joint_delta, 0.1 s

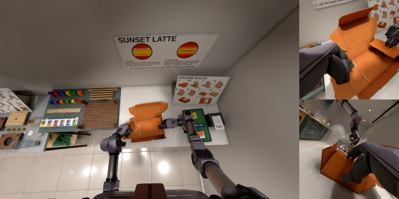R joints 8 7 55 78 -92 -119, 312 -116 62, -6 59 -81, -10 80 59, 56, tips 15 11 124, 24 82 125, 5 84 125, -11 40 66, -27 38 60. L joints -30 -6 112 28 -52 -15, 283 143 122, -6 -41 -91, -99 13 1, 0, tips 21 -44 80, 20 -47 125, 5 -44 74, -11 -40 66, -27 -37 60. Torso joints 739. Base. Camera 216 -1 976, 36 -1 -93, -2 -100 0

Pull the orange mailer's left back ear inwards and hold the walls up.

R497500500484510503485t500500500i499495500m500477495r500500500l500500500 L516486504420437608500t500500500i500500500m500500500r500500500l500500500 B500500500
